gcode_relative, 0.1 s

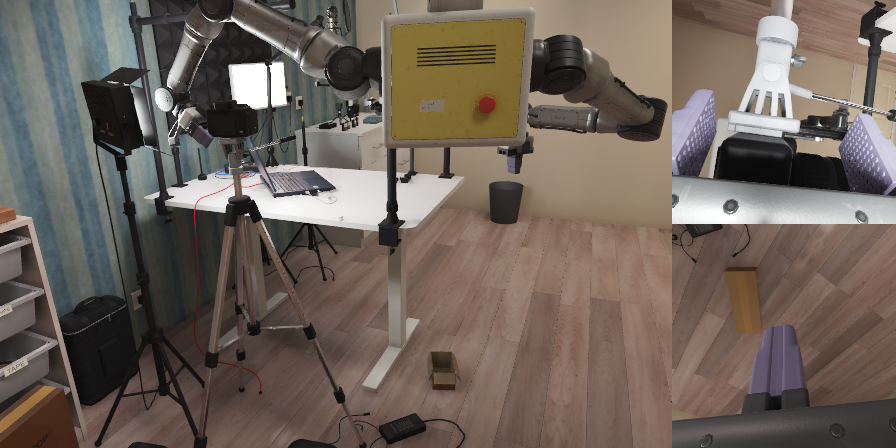R 416 -233 918, 0 0 -100, 46 -89 0, 0. L 180 635 1076, -15 -74 -66, 98 -20 0, 94. Base. Camera -1171 93 1288, 93 15 -33, 14 -99 -4

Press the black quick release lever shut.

T2 G91 G1 X3.3 Y5.8 Z-3.4 A1.2 B-0.2 C-1.2 S94.0
